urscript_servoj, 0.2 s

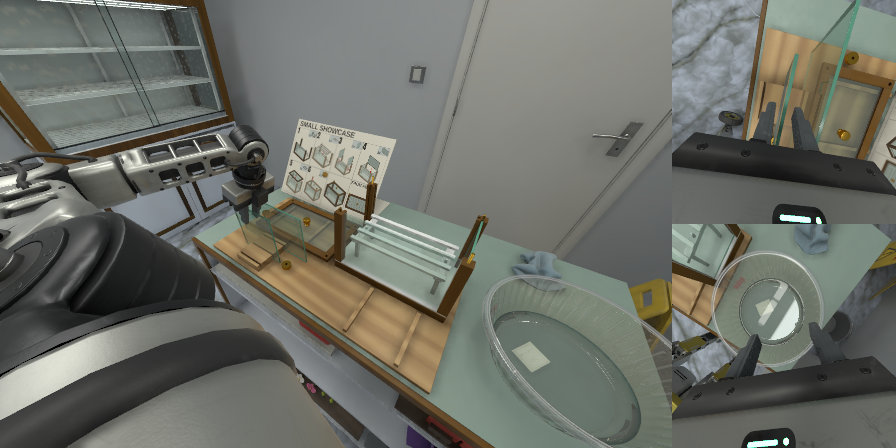R joints 96 37 -83 79 -82 84 -16, 552 -153 270, 16 26 -95, 86 -51 0, 67. L joints 112 107 -112 110 -114 96 106, 261 573 152, -7 30 -95, 98 21 0, 24. Torso joints 469. Base. Head 47 39. Camera 98 63 514, 53 57 -63, 74 -68 0
servoj([1.6742, 0.6408, -1.4449, 1.3767, -1.4369, 1.4706, -0.2815]) # right
rq_move(99) # right
servoj([1.9481, 1.8731, -1.9614, 1.9274, -1.9873, 1.6725, 1.8418]) # left
rq_move(200) # left
set_torso([0.469])
set_base([0.000, 0.000, 0.0000])
set_head([0.8278, 0.6755])

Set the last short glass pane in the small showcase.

servoj([1.9465, 1.8726, -1.9623, 1.9272, -1.9879, 1.6675, 1.8430]) # left
set_base([0.000, 0.000, -0.0001])
set_head([0.8261, 0.6765])
